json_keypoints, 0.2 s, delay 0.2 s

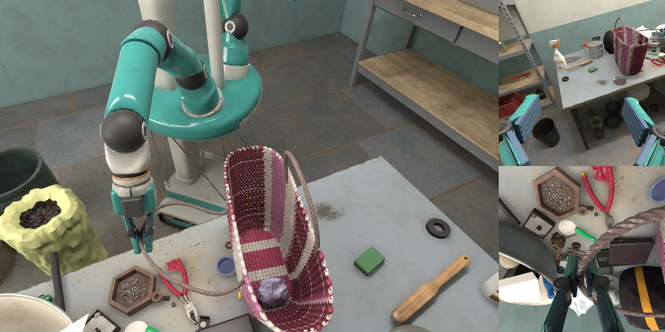R 261 -788 209, 11 -34 -93, 84 53 -9, 9. L 371 81 420, 52 -83 -21, -85 -48 -23, 96. Camera 576 -1022 766, -25 65 -72, 94 35 -1
{"right": {"points": [247.0, -746.7, 320.6, 248.5, -795.6, 210.1, 272.8, -780.5, 207.4]}, "left": {"points": [308.4, 180.0, 445.2, 322.0, 53.1, 406.8, 420.3, 108.5, 433.8]}}

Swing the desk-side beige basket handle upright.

{"right": {"points": [261.6, -736.8, 388.9, 262.2, -786.5, 278.4, 290.6, -768.4, 275.6]}, "left": {"points": [308.4, 180.4, 445.2, 322.0, 53.5, 406.8, 420.3, 108.9, 433.8]}}
